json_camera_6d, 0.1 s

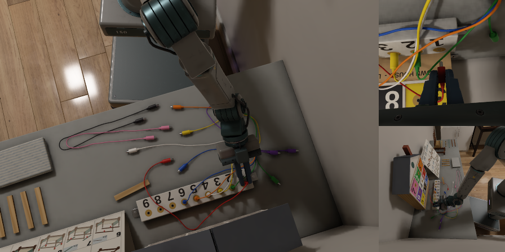R 157 152 1231, 24 90 37, 96 -28 6, 10. Camera 1309, -1 -21 -98
{"arm": {"position": [0.157, 0.152, 1.231], "rotation": [-0.153, -0.344, 0.926, 0.959, -0.276, 0.056], "gripper": 0.010}}

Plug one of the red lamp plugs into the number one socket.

{"arm": {"position": [0.157, 0.151, 1.231], "rotation": [-0.153, -0.344, 0.926, 0.959, -0.276, 0.056], "gripper": 0.000}}
